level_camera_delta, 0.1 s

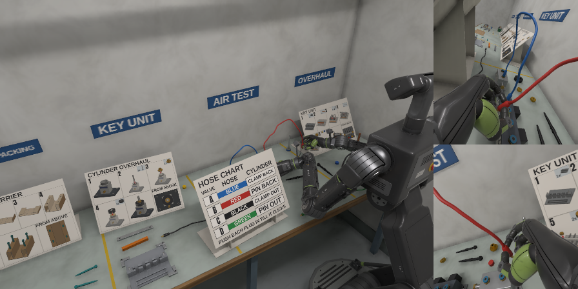R 450 910 1417, -86 50 -3, -11 -12 99, 1, tips 18 35 106, 20 57 107, 6 45 62, -10 43 55, -22 42 51. L 234 940 1267, -60 50 63, 75 7 66, 0, tips 15 -36 105, 19 -57 108, 6 -45 63, -10 -43 56, -22 -42 51. Base. Camera 1055, -2 52 85, 100 5 0

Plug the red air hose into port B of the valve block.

R485509498502504501499t500508496i500492495m500500500r500500500l500500500 L490516484500483501499t505481489i504519485m500500500r500499499l500499500 B500500500
